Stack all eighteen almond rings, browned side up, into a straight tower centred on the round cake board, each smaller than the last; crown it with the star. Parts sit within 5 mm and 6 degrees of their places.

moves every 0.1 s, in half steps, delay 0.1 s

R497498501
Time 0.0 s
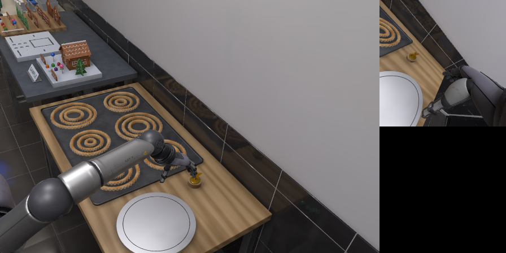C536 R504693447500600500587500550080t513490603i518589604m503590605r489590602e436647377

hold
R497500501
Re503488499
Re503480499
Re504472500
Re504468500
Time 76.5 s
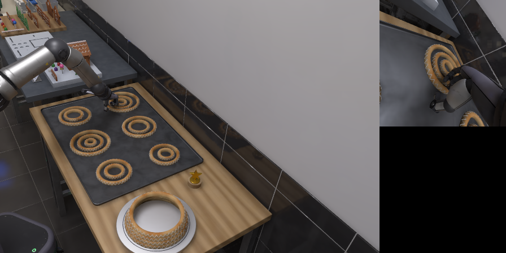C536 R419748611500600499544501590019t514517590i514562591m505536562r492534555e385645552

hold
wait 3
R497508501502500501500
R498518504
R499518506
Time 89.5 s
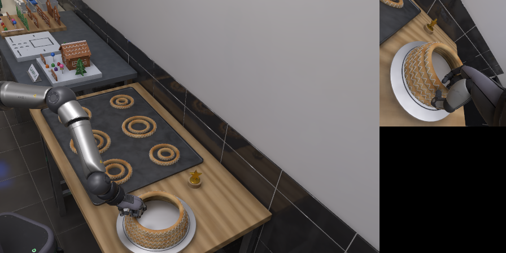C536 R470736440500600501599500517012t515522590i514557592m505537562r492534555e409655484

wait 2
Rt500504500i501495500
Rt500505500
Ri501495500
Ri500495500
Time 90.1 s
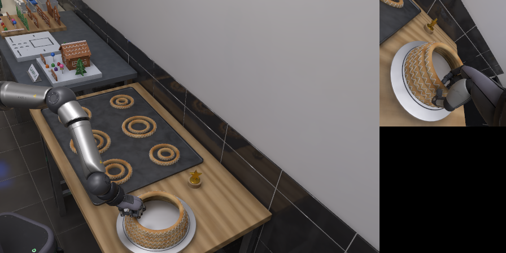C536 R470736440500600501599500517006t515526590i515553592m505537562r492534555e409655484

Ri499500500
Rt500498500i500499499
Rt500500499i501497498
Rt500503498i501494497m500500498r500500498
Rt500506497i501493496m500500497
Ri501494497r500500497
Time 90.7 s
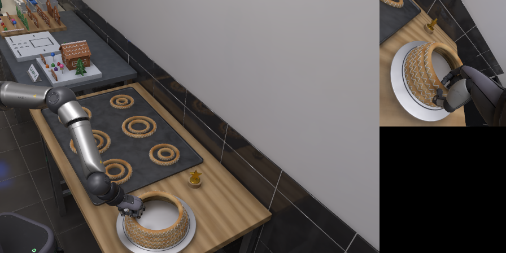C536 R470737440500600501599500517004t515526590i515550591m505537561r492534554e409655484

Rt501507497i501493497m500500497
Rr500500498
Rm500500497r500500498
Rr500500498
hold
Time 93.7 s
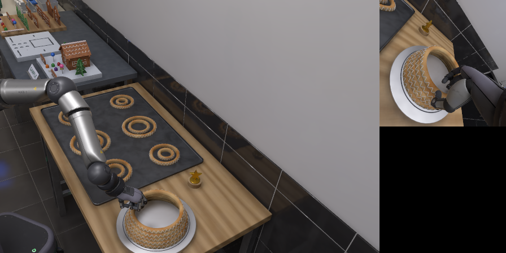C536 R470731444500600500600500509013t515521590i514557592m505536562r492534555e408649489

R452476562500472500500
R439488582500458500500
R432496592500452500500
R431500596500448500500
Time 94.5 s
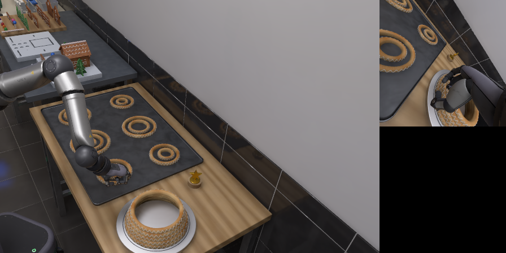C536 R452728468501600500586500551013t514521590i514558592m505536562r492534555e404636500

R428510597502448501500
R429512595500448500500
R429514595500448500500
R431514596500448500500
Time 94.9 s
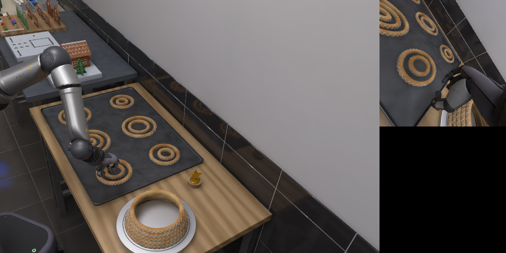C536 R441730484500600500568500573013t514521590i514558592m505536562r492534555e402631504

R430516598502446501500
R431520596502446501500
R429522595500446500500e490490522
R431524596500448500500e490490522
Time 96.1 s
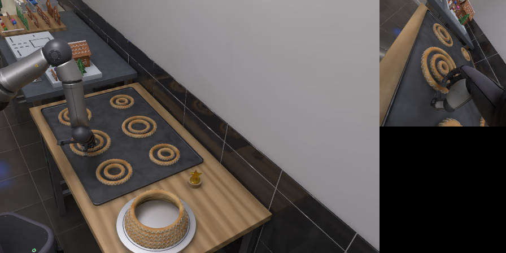C536 R412745524500600500494500600013t514521590i514558592m505536562r492534555e399630516

R493516506
hold
hold
hold
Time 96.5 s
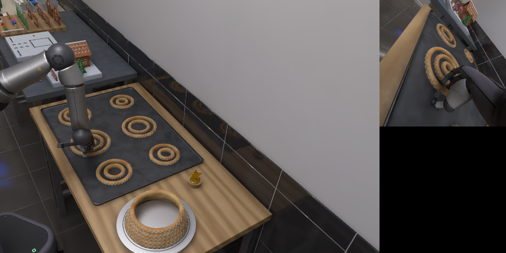C536 R411748525500600500492500600013t514521590i514558592m505536562r492534555e401633515

hold
hold
R500500500
hold
hold
hold
R498498499
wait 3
R499510502
R499518506
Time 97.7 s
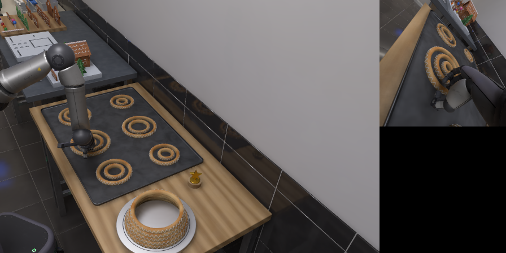C536 R411748525500600500492500600013t514521590i514558592m505536562r492534555e402633515

R497520521
R496510533499500497500
R497500531
R496492518
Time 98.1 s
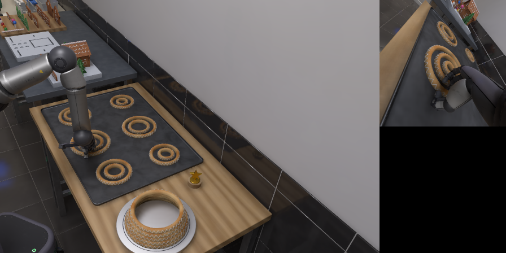C536 R411751528500600500492500600013t514521590i514557592m505536562r492534555e403635515

R500492496e499496493
R500498476
R501512474
R500524485
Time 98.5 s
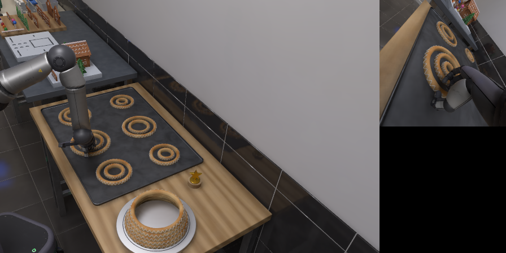C536 R411750528501600500492500600013t514521590i514558592m505536562r492534555e402634515

R499524493
hold
R498506499
hold
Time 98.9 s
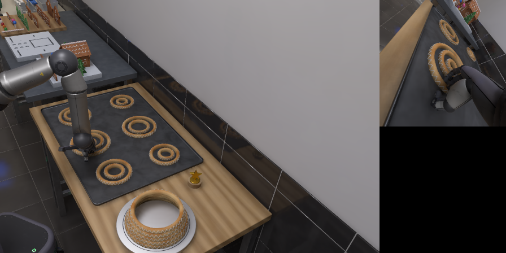C536 R411753526501600500492500600013t514521590i514558591m505536562r492534555e404637513

hold
hold
Rt500505500i500495500
hold
Ri500501500
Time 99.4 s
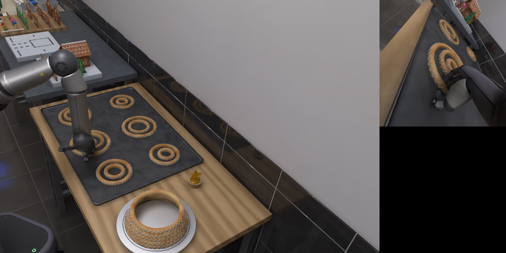C536 R411753526501600500492500600010t515523591i514556591m505536562r492534555e404638513

hold
Rt500501500
Rt500502500
Rt500502500
Rt500503500
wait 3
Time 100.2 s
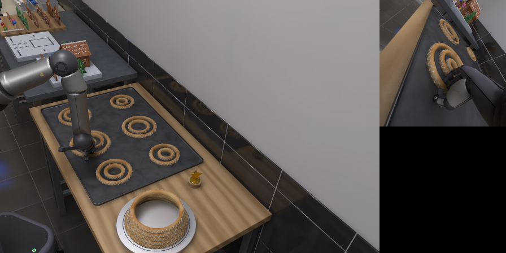C536 R411754526501600500492500600005t515529590i515557591m505536562r492534555e404638513

hold
Rt500498499i500499500
Rt501502498i501494499m500500499r500500499
Rt501507495i501490496m500500497r500500497
Rt501510495i501490495
Ri502491496m500500497
Rm500500497r500500498
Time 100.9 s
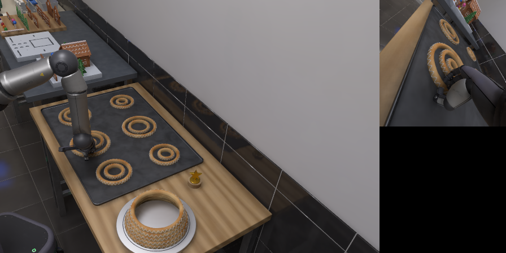C536 R411754526501600500492500600003t515530589i515554590m505536559r492534553e404638513

R497492501t501510496i502490496r500500498
R497480501m500500497r500500498
R497460501i501489495r500500498
R498436499t501511495m500500498r500500498
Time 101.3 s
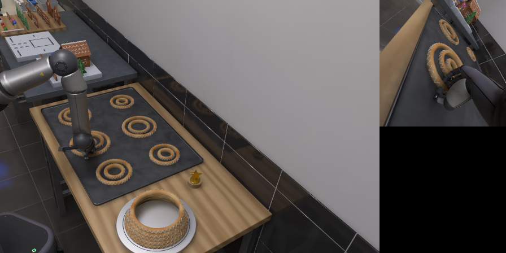C536 R411753526501600500492500600002t515530589i515553591m506536556r492534550e404637514

R502410496500506500500
R509386491500516500500i502488494m500501498r500501498e434414521
R527384475502528501500
R554396452502538501500
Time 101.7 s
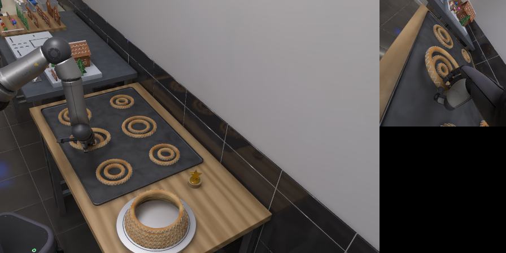C536 R412741526501600499495501600002t514531589i514554592m506537554r492534548e397627518

R577418432502546501500
R593432419500550500500i503488493r500501499
R600442414500552500500
R600446409500552500500e509504475
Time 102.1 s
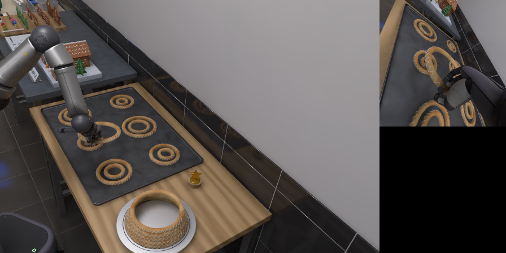C536 R422726517500600500518500598002t514531589i515554592m506537553r492535547e391619517

R599448406500552500500e516510470
R597452401500552500500e518514469
R594456398501552498500e526520468
R591462394499552497500e529526465
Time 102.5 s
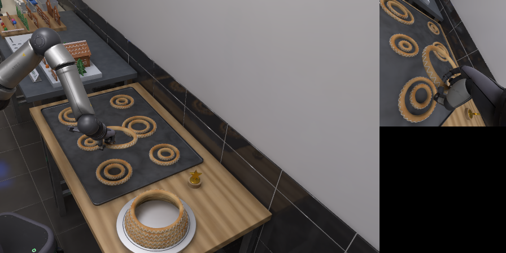C536 R438718502500600500545500589002t515531589i517554592m506537553r492536546e393620513

R588468388498552499500e531530461
R583476384498552499500
R578482380500552500500
R576488376501552498500t502509496i501487492
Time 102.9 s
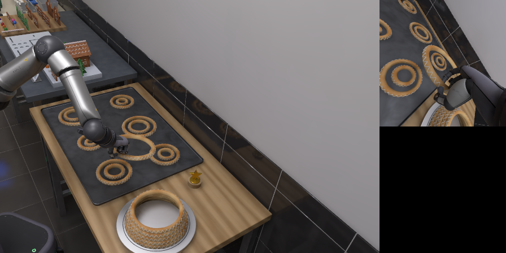C536 R453713484500600500568501573002t515531589i517554592m506537553r492536546e397625508

R570492374499552497500
R566496372499552497500
R563500370499552497500
R563502370498552499500
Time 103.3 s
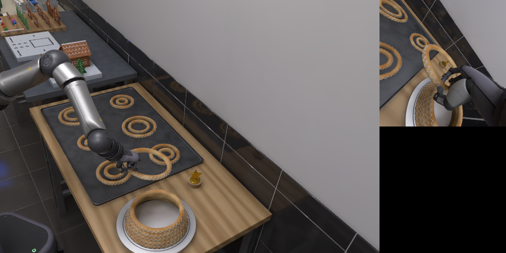C536 R465711464500600500586500551002t516531590i518553592m506537553r492536546e403633499

R552516385498550499500
R530540413498544499500
R508562444499532497500e508542462
R491574472499520497500
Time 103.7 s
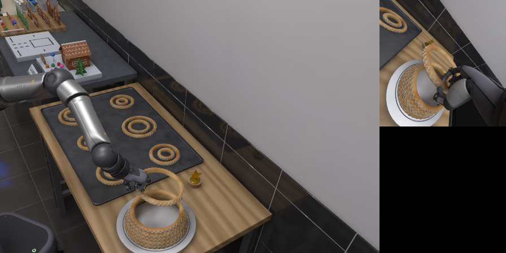C536 R474714446499600500597501525002t516531590i518553592m506537553r492536546e407644490

R483572488
R484566497e507530490
R489552500e508532493
R494540499
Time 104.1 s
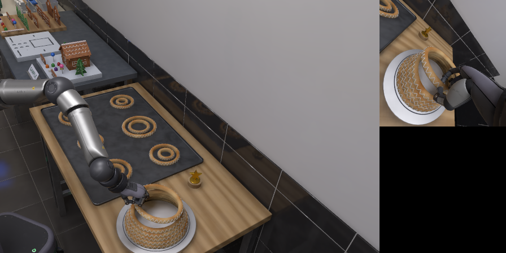C536 R472725442500600500599500517002t515530591i518553592m506537553r492536546e408649487

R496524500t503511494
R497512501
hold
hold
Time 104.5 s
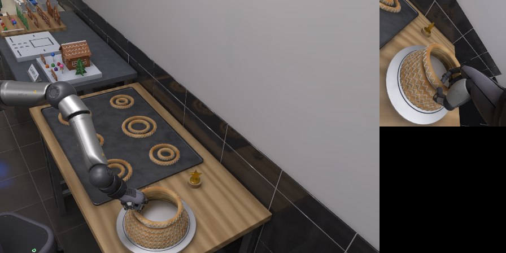C536 R472731441500600500599500517003t516530591i518552591m506537553r492536546e409652486

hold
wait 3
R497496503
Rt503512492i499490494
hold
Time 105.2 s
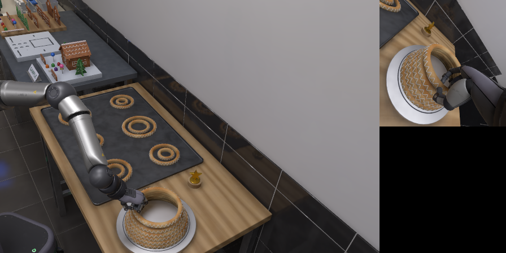C536 R472731441500600500599500517003t516529591i518552591m506537553r492536546e409652486

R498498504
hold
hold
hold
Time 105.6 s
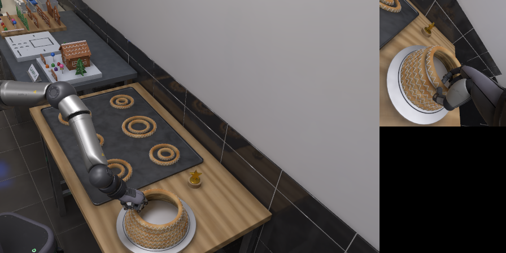C536 R472731442500600500599500517003t516529591i517552591m506537553r492536546e409652486

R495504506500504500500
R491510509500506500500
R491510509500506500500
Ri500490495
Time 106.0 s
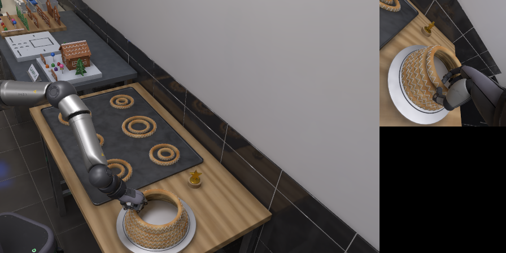C536 R471732442500600500599500515003t516529591i517552590m506537553r492536546e409651487

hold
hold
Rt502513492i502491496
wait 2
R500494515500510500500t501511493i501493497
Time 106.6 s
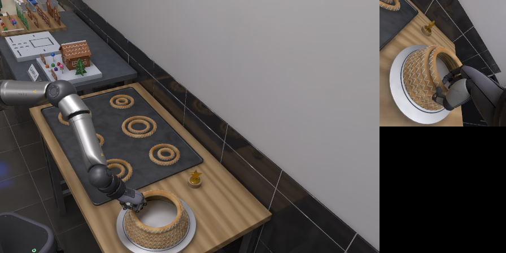C536 R471733443500600500599500514003t517529591i516552590m506537553r492536546e408651487

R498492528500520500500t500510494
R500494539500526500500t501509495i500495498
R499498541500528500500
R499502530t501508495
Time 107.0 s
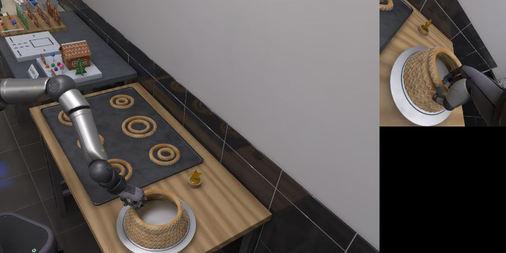C536 R471732447500600500600500504003t517529591i515552591m506537553r492536546e408648490

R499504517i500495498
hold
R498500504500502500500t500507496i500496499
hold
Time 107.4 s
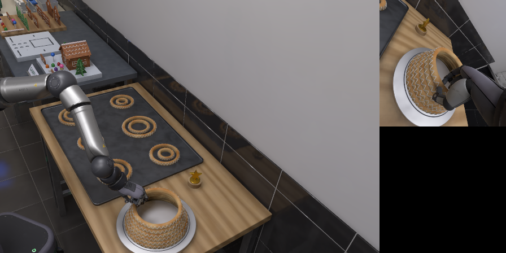C536 R471733449500600500600500498003t517529591i515553591m506537553r492536546e408646493

hold
Rt500508496i501495498
hold
Rt500506497i501496499
R497500501t500502499i500499500
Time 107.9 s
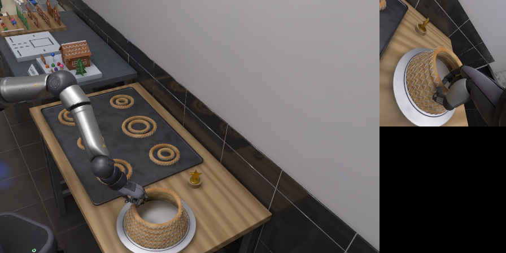C536 R471733449500600500600500497003t517530591i515553591m506537553r492536546e408645493

Rt500499500i500501500
R497498501t500497500i499502500
R497492501t500496500i499504500
R497480501t500496500
R499468502t499495500i500501500m500499503r500499503
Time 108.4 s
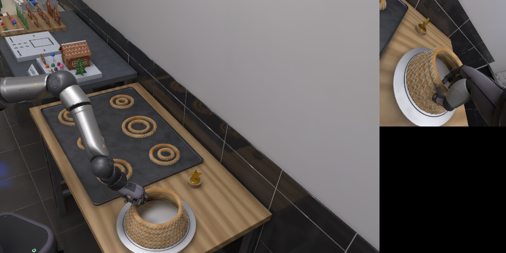C536 R471733449500600500600500497006t517527591i514555591m506537553r492536546e408645493

R499470502t498496500m500499506r500498505
Rm500499506r500499507
Ri500501500m500500505r500499505
Ri500501500m500500504r500500504
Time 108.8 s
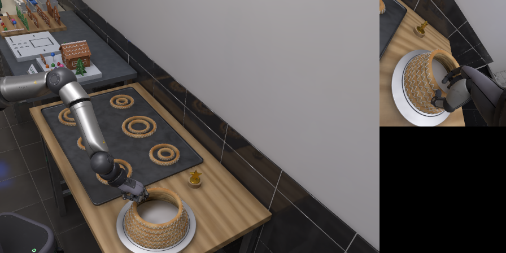C536 R471729449500600500600500497011t515523591i514556591m506536558r492534551e407644494

Rt499500500
hold
R497496503t499498500i499501500
R497484507i500501500
R494470517i500501500
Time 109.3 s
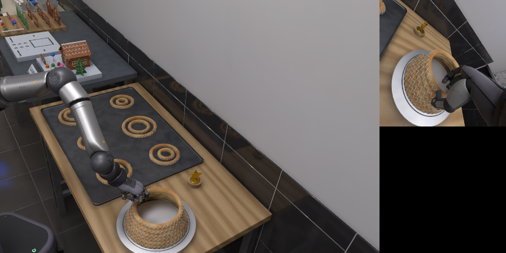C536 R471728449500600500600500497012t514522591i514557591m506536562r492534555e407644495

R489468543500496500500
R480474574500490500500e483454538
R473486609500484500500e476446548
R467496632500480500500e471444555
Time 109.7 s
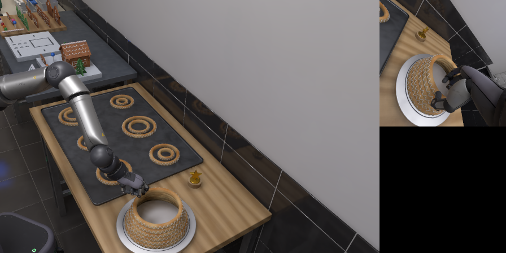C536 R470725455500600500600500499014t514521591i514558591m506536562r492534555e406639499

R464502644500478500500e469448559
R462504647500478500500e468456560
R460504648499478502500e466462561
R460506648499478502500
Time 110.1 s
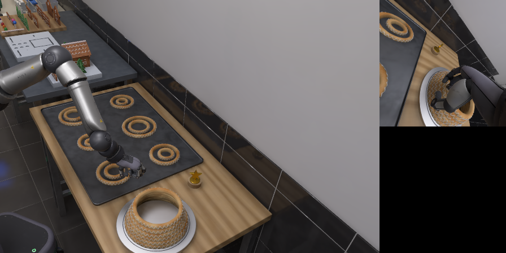C536 R465724476501600500600499510014t514521591i514558591m506536562r492534555e401630508

R461508649500478500500
R461512649500476500500
R462516647500476500500
R460518647500476500500
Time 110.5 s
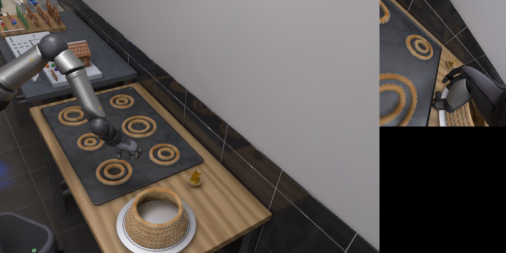C536 R459726499501600499598500522014t514521591i514558591m506536562r492534555e396626518

R460522647502478501500
R460524647502478501500
R461528645502478501500
R463530646500478500500
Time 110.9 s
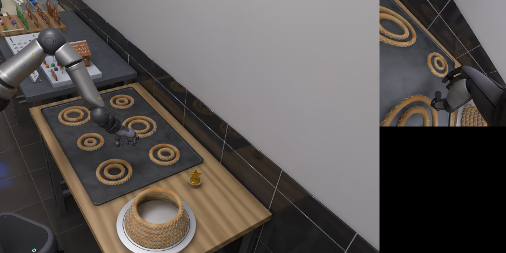C536 R453729523500600499594500534014t514521591i514558591m506536562r492534555e391626530

R463532646500478500500e469528574
R461534645500478500500e468532571
R461536645500476500500e468536567
R462540639500478500500e471542559
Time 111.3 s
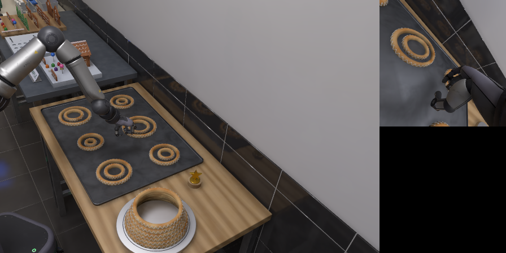C536 R448734546501600499589500545014t514521591i514558591m506536562r492534555e386630541

R467546621502480501500e478548554
R474552596502482501500
R483552562
R489546534
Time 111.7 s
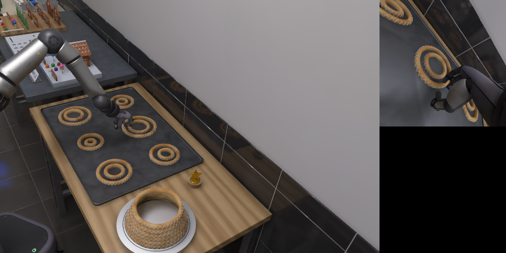C536 R443741566500600499584500555014t514521591i514558591m506536562r492534555e382637551

R493530515
hold
R497504501
hold
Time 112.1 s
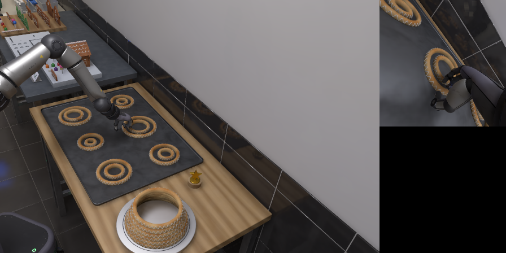C536 R442748570500600500582500557014t514521591i514558591m506536562r492534555e381643554

hold
hold
hold
hold
R497498497
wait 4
